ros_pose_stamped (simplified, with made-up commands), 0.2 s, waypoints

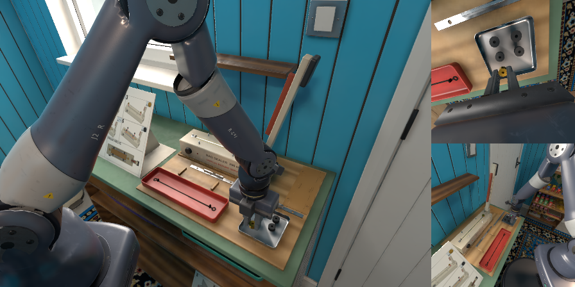R 232 -372 47, 0 -1 -100, -54 -84 1, 18. Base. Camera -168 -311 600, 81 4 -59, 1 -100 -6
pose: {position: {x: 0.2322, y: -0.3724, z: 0.0467}, orientation: {x: 0.960, y: -0.281, z: 0.000, w: 0.003}}
gripper: {position: 0.0181}
base: {forward: 0.0000, left: 0.0000, turn_left: 0.000}

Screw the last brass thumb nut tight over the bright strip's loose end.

pose: {position: {x: 0.2508, y: -0.3629, z: 0.0625}, orientation: {x: 0.976, y: -0.217, z: 0.001, w: 0.003}}
gripper: {position: 0.0157}
